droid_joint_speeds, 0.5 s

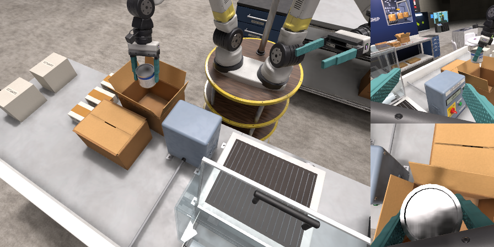R joints 20 8 4 94 4 58 141, 595 -306 312, 34 12 -93, 33 -94 0, 77. L joints 47 -21 -7 126 71 89 47, 407 235 477, 73 -66 -18, -67 -65 -35, 110. Camera 1069 177 928, -47 -31 -83, -50 87 -4

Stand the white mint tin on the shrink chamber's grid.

[-0.23, 0.07, 0.21, -0.01, -0.10, -0.01, 0.14, 0.40, 0.00, 0.00, 0.00, 0.00, 0.00, 0.00, 0.00, 0.00]
